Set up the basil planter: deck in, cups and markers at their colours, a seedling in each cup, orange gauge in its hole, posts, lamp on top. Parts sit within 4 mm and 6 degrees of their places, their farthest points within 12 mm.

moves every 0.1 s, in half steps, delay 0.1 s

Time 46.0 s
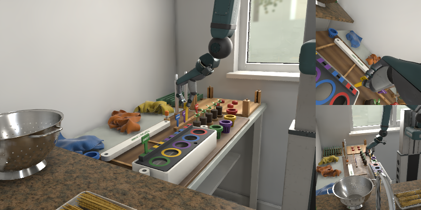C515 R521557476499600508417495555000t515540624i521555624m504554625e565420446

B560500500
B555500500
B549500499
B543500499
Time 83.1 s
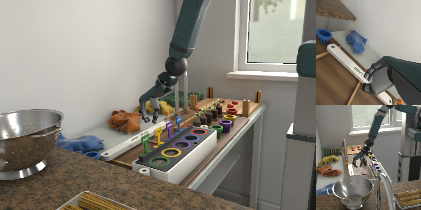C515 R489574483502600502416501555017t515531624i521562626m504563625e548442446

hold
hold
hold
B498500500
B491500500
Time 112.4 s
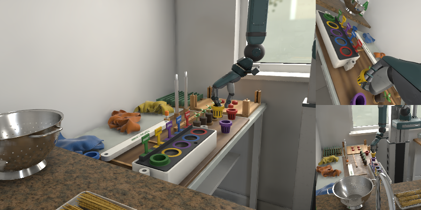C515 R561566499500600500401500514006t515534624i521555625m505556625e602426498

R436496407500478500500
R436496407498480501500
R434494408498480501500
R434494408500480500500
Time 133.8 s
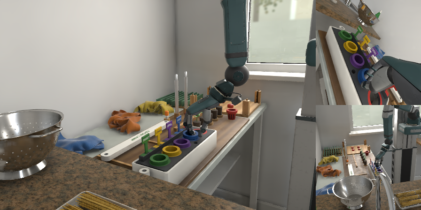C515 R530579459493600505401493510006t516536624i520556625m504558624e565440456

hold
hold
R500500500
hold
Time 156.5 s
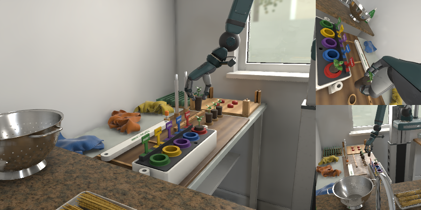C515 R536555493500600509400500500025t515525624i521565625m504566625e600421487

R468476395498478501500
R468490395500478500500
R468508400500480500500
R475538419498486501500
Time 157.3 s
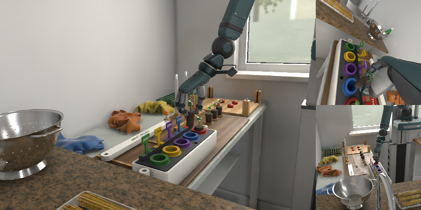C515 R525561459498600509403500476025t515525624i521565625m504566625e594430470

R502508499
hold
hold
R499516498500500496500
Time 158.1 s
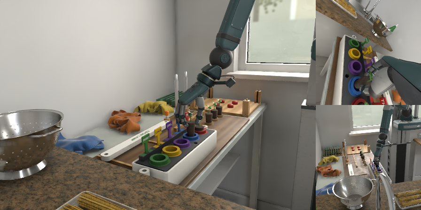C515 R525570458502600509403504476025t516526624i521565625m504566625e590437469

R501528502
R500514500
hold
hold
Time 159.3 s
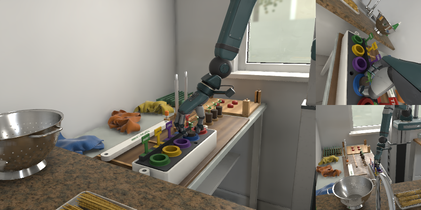C515 R525576458502600509403504476033t516522624i521569625m504570625e587442469

Rm500503500
hold
hold
R500496500
R500478500
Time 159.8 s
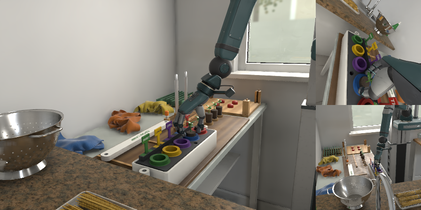C515 R525576458502600509403504476040t515520624i521574625m504574625e587442469

R500454500
R500426500
R503410505t500499500i500501500m500501500
R511416526500506500500
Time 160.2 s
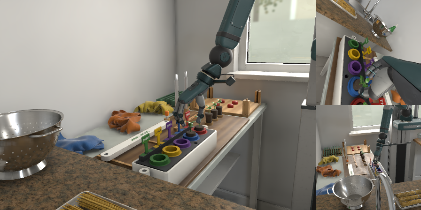C515 R525565458501600509403504476040t515520624i521575625m504574625e591435470

R520434553500510500500m500501500
R529470577500516500500
R535504592500518500500
R535522597500520500500
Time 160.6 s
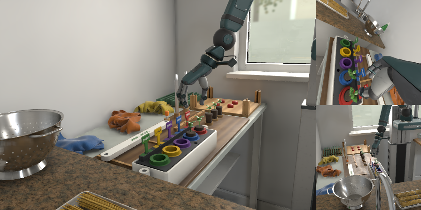C515 R530554471502600508401503484042t515519624i521575625m504575625e598423475

R536526598501520502500
R536526600501522502500
R536526600501522502500
R537526602500522500500
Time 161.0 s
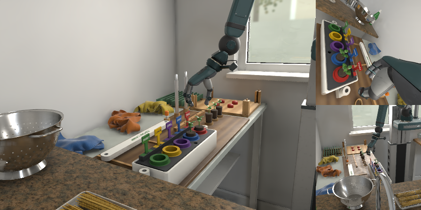C515 R537560491502600508400502500042t515519624i521575625m504575625e598424485

R537526602500524500500
R539524601501524502500
R539524601501522502500
R539526601503522501500
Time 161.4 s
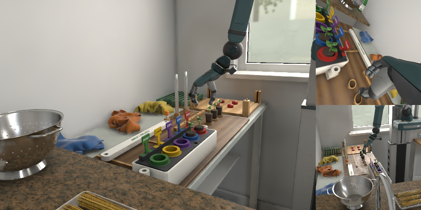C515 R544564508503600508401501515042t515519624i521575625m504575625e598427497

R536526600501524502500
R536524596501524502500
R535520588501520502500
R528516571502516499500
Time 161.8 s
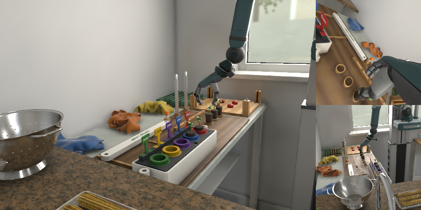C515 R553570531503600508406500534042t515519624i521575625m504575625e599432510

R520512550502510499500
R511506526
R504502509500502500500
hold
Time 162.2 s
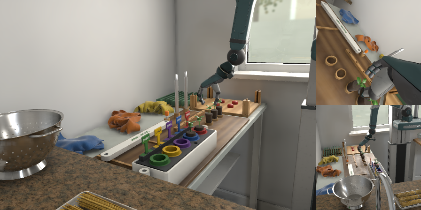C515 R556572539504600508408500540042t515519624i521575625m504575625e601434516

hold
R499520503
R498542501
R500552500
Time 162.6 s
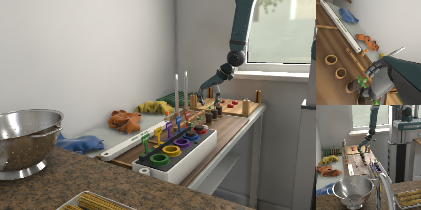C515 R556575540504600508408500540042t515519624i521575625m504575625e600436517

R500550500501500502500t500504500i500495500m500495500
R502542499
R500530500t500504500i500495500m500495500
R500516500t500503500i500495500m500495500
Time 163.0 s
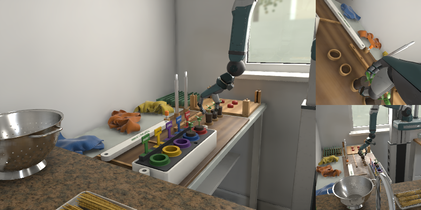C515 R556585540503600508408500540034t515522624i521571625m504571625e596445519

Rt500503500i500495500m500495500
Rt500503500i500495500m500495500
Rt499500500i500499500m500499500
Rt500504499i499498499m500499499
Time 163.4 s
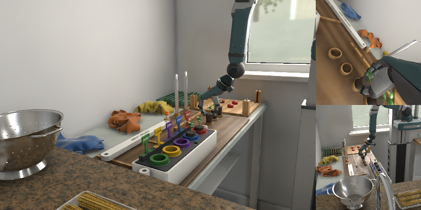C515 R556586540503600508408500540029t515523624i521567626m504567626e596447519

Rt500505499
R500496500t501506499i500497499m500498499
R499474498
R498452492500498500500i500496500
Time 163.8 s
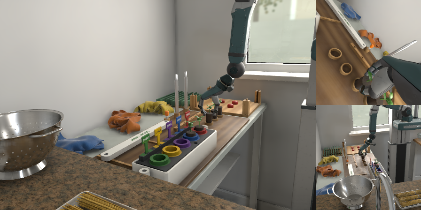C515 R556586540503600508408500540028t515524624i521567625m504567625e596447519

R494440465500492500500
R489438434500484500500
R484450410500480500500
R481464395500476500500
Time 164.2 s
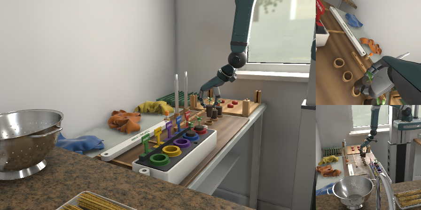C515 R554573530502600509406499533027t516525624i521566626m504566625e598436513

R479472390500474500500
R478472388500474500500
R480474387499474498500
R480474387499474498500
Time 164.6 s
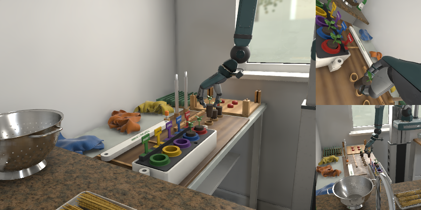C515 R550567508501600509401499514026t516525624i521566626m504566625e597429500

R482472386500474500500
R480472387500474500500
R479472385500474500500t499505499i500497499m500498500
R479474385498474501500
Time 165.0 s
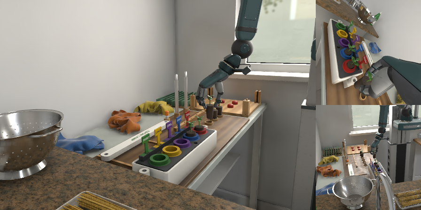C515 R546561485499600509400500495026t516525624i521566626m504566625e598424486

R479472385498474501500
R475474387500476500500
R463476393500478500500
R447478401500480500500
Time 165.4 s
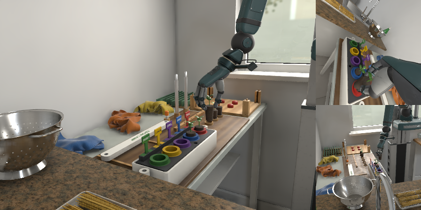C515 R541556462498600509403500476025t515525624i521565625m504566625e601421473

R424486419500486500500
R411496442
R412520461498498501500
R423544476
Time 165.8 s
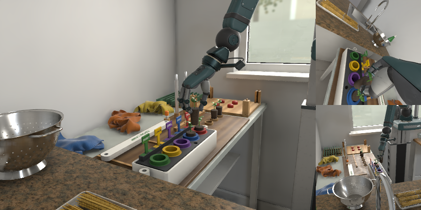C515 R524554447497600509405500468025t515525624i521565625m504566625e599425466

R451552486
R479546495t501504499
R497526499
R503510501
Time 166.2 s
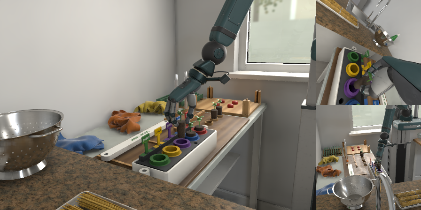C515 R516563445497600508405500468025t515525624i521565625m504566625e591437464

hold
hold
R500520500502498499500
R500538500
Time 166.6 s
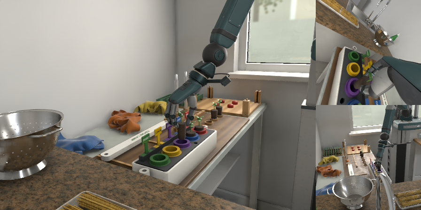C515 R516564445497600508405499468025t515525624i521565625m504566625e591438463

R500548500
R500548500
R500538500
R500526500
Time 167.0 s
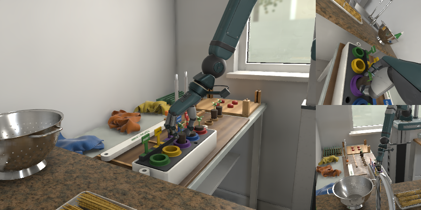C515 R516574445497600509406500467025t515525624i521565625m504566625e588445463

R500514500
hold
hold
Rt501503500
Rt500501500i500499500m500499500
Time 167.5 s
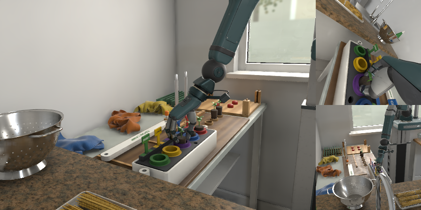C515 R516577445497600509406500467025t515525624i521565625m504565625e586448462

Rt500499500i500501500m500501500
Rt500497500i500504500m500504500
Rt500495500i500506500m500506500
Rt500494500i500509500m500508500
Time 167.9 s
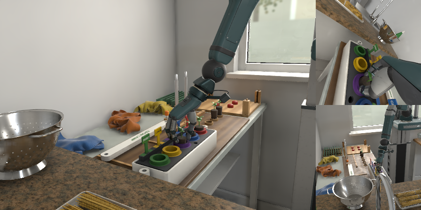C515 R516577445497600509406500467027t515524624i521566625m504566625e586448462

Rt500497500i500508500
Ri500504500
hold
Ri500499500
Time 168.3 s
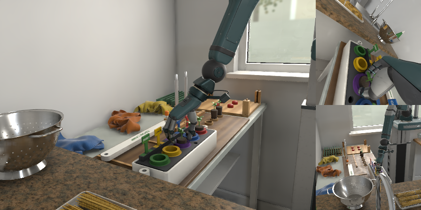C515 R516577445497600509406500467041t515519624i521575625m504575625e586448462

R500496500
R500476500
R500450500
R501420502
R504404507t500499501i500501500m500501500
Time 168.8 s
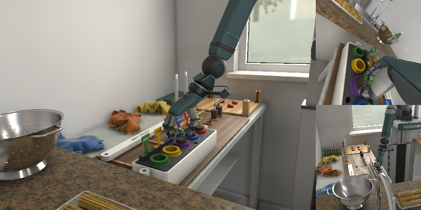C515 R516572445497600509406500467041t515519624i521575625m504575625e588443463

R514414533499506498500
R528438564499512498500
R539474588499516498500
R544504597500518500500
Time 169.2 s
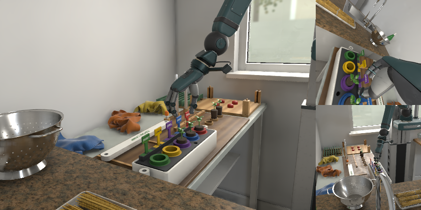C515 R519554452497600509404500471043t515518625i521575625m504575625e595429467

R544518601500518500500
R543520604502520499500
R546520607502522499500
R546520607500522500500
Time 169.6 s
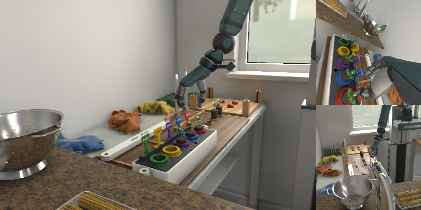C515 R528557472499600509401500485043t515518625i521576625m504576626e597425477

R545520605500522500500
R545520605500524500500
R546520607500524500500
R547520608502524499500
